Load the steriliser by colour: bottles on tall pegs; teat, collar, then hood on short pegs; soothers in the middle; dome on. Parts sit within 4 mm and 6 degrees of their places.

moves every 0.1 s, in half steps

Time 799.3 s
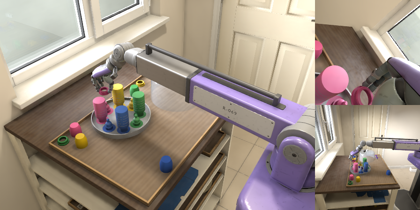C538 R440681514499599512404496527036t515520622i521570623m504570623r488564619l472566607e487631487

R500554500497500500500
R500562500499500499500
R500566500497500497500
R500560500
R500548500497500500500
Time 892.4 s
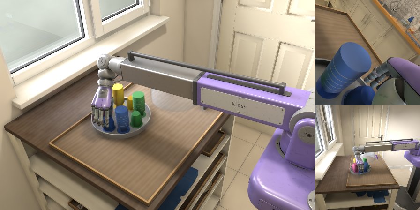C538 R447696486498600499483498401055t515512622i521583623m504582623r487583620l472584606e470644500

R514402503t500503500i500498499m500495500r500495500l501495501
R528394508t500507501i500494500m500492501r500492500l500492502
R558408517t500510500i500491500m500489500r500490500l500493501
R585424526500500503500t500509500i500489500m500493500r500495500l500492501
R605442534502502504500t500507500i500495500m500495500r500494500l500495500
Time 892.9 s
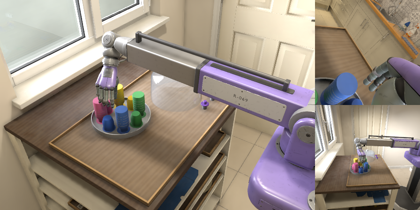C538 R457674489497600499483499401037t515521622i521575623m504572623r487573620l472575607e480625502

R613448536503502506500t500505500i500496500m500497500l500496500
R613458536502502504500t500502500i500496500
R615462536502502504500i500499500
R617468537502502504500t500505499i499497500m500498500
R620470537504502507500t500501500i500499500m500499500
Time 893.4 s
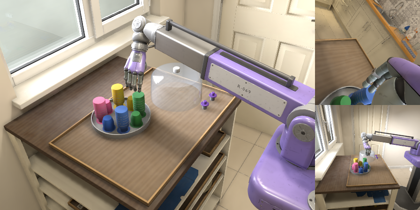C538 R484664498492600501481499402029t515526622i521570623m504569623r487569620l472571607e507616507

R620476537507506507500t500504499i500498500m500499500
R622482537509508508500t500499500m500501500
R620488537510508510500
R618494535510506510500
R620504537512506508500
